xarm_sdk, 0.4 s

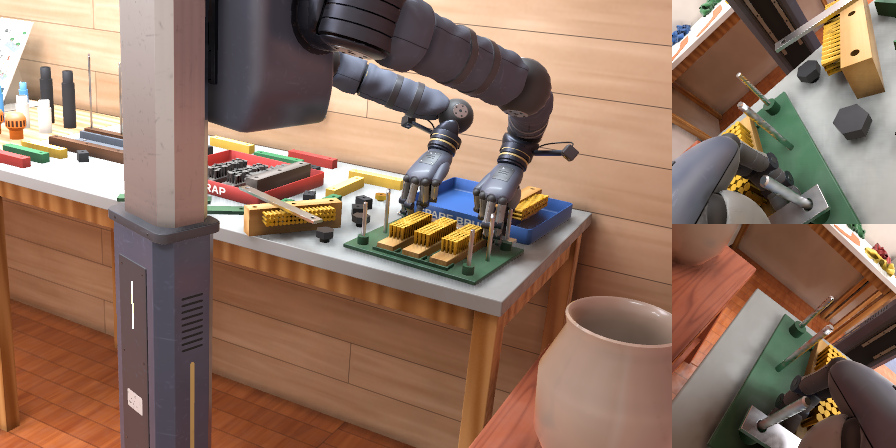R 517 -192 36, -3 1 -100, -98 -21 2, 20, tips 15 30 124, 23 64 126, 6 64 125, -10 43 56, -22 42 51. L 476 -11 37, -3 1 -100, 98 21 -3, 20, tips 15 -28 125, 24 -63 126, 7 -63 126, -10 -42 56, -22 -42 51. Base. Camera -775 -1063 561, 66 68 -32, 73 -68 6
right.set_servo_cartesian([517.0, -191.9, 35.6, 178.7, 0.7, -77.6])
right.set_gripper_position(174)
right.move_thumb(15.0, 29.7, 124.2)
right.move_index(23.3, 64.2, 125.6)
right.move_middle(6.3, 64.4, 124.8)
right.move_ring(-10.0, 43.1, 55.8)
right.move_little(-22.0, 42.1, 50.7)
left.set_servo_cartesian([476.1, -10.9, 36.6, -178.6, -0.7, 102.2])
left.set_gripper_position(175)
left.move_thumb(15.3, -27.8, 124.7)
left.move_index(23.8, -62.6, 125.8)
left.move_middle(7.0, -62.5, 126.3)
left.move_ring(-10.1, -42.3, 56.1)
left.move_little(-21.9, -41.8, 51.0)
base.move(0.0, 0.0, 0.0)

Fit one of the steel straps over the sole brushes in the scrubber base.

right.set_servo_cartesian([517.2, -191.5, 48.3, 178.6, 0.7, -77.6])
right.set_gripper_position(325)
right.move_thumb(14.9, 20.8, 124.1)
right.move_index(23.3, 72.9, 125.5)
right.move_middle(6.3, 73.1, 124.7)
right.move_ring(-10.0, 40.1, 59.8)
right.move_little(-21.0, 39.1, 53.7)
left.set_servo_cartesian([476.6, -10.7, 49.6, -178.5, -0.7, 102.2])
left.set_gripper_position(334)
left.move_thumb(15.2, -20.2, 124.6)
left.move_index(23.7, -73.8, 125.7)
left.move_middle(7.0, -73.3, 126.1)
left.move_ring(-10.1, -39.3, 59.1)
left.move_little(-21.9, -41.8, 54.0)
base.move(0.2, 0.0, 0.0)
